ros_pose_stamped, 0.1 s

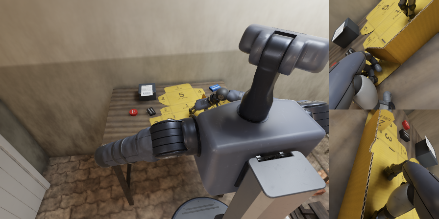R 529 -42 15, 21 -3 -98, 22 97 2, 91, tips 13 -8 124, 23 104 125, 6 93 125, -10 40 62, -21 39 56. L 426 158 4, 9 0 -100, -99 7 -9, 28, tips 16 -17 107, 16 -77 108, 6 -44 74, -10 -40 66, -21 -39 60. Base. Camera -277 274 873, 72 -9 -69, -16 -99 -4
right_pose: {position: {x: 0.5287, y: -0.0418, z: 0.0148}, orientation: {x: 0.112, y: 0.988, z: -0.004, w: 0.107}}
right_gripper: {position: 0.0913}
right_thumb: {thumb_x: 0.0129, thumb_y: -0.0076, thumb_z: 0.1242}
right_index: {index_x: 0.0232, index_y: 0.1044, index_z: 0.1247}
right_middle: {middle_x: 0.0056, middle_y: 0.0931, middle_z: 0.1248}
right_ring: {ring_x: -0.0097, ring_y: 0.0399, ring_z: 0.0619}
right_little: {little_x: -0.0208, little_y: 0.0394, little_z: 0.0560}
left_pose: {position: {x: 0.4258, y: 0.1577, z: 0.0040}, orientation: {x: -0.679, y: 0.732, z: -0.033, w: 0.032}}
left_gripper: {position: 0.0283}
left_thumb: {thumb_x: 0.0163, thumb_y: -0.0170, thumb_z: 0.1065}
left_index: {index_x: 0.0161, index_y: -0.0772, index_z: 0.1078}
left_middle: {middle_x: 0.0059, middle_y: -0.0435, middle_z: 0.0743}
left_ring: {ring_x: -0.0096, ring_y: -0.0397, ring_z: 0.0659}
left_little: {little_x: -0.0214, little_y: -0.0393, little_z: 0.0595}
base: {forward: 0.0000, left: 0.0000, turn_left: 0.000}

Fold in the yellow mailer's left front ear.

right_pose: {position: {x: 0.5297, y: -0.0468, z: -0.0053}, orientation: {x: 0.111, y: 0.989, z: -0.012, w: 0.099}}
right_gripper: {position: 0.0763}
right_thumb: {thumb_x: 0.0149, thumb_y: 0.0034, thumb_z: 0.1262}
right_index: {index_x: 0.0232, index_y: 0.0964, index_z: 0.1267}
right_middle: {middle_x: 0.0066, middle_y: 0.0951, middle_z: 0.1258}
right_ring: {ring_x: -0.0098, ring_y: 0.0399, ring_z: 0.0589}
right_little: {little_x: -0.0204, little_y: 0.0401, little_z: 0.0546}
left_pose: {position: {x: 0.4475, y: 0.1346, z: 0.0049}, orientation: {x: -0.695, y: 0.717, z: -0.030, w: 0.029}}
left_gripper: {position: 0.0285}
left_thumb: {thumb_x: 0.0162, thumb_y: -0.0169, thumb_z: 0.1064}
left_index: {index_x: 0.0157, index_y: -0.0778, index_z: 0.1070}
left_middle: {middle_x: 0.0059, middle_y: -0.0435, middle_z: 0.0744}
left_ring: {ring_x: -0.0097, ring_y: -0.0397, ring_z: 0.0660}
left_little: {little_x: -0.0212, little_y: -0.0393, little_z: 0.0596}
base: {forward: 0.0001, left: 0.0000, turn_left: 0.000}
